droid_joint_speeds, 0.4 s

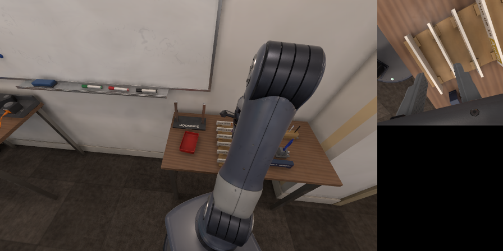R joints 38 30 104 0 47 -92, 355 -233 158, -1 1 -100, 81 -59 -1, 40. Torso joints 489. Base. Camera 14 127 772, 62 -22 -75, -33 -94 0

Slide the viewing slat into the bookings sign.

[0.01, 0.32, 0.02, 0.00, -0.33, -0.42, 0.64, 0.000, 0.000, 0.000, 0.000]
